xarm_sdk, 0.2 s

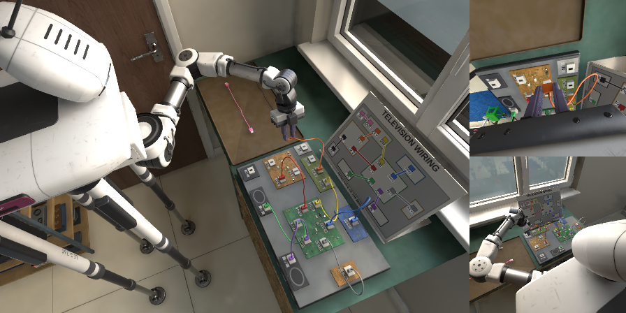R 710 -28 136, -2 -28 -96, 100 4 -4, 20. Base. Camera 377 -591 1006, 11 54 -83, 93 -36 -11
arm.set_servo_cartesian([710.1, -27.6, 135.7, -177.9, 16.1, 93.1])
arm.set_gripper_position(154)
base.move(0.0, 0.0, 0.0)

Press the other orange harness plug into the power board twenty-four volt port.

arm.set_servo_cartesian([705.9, -55.7, 133.0, -177.9, 25.5, 92.6])
arm.set_gripper_position(0)
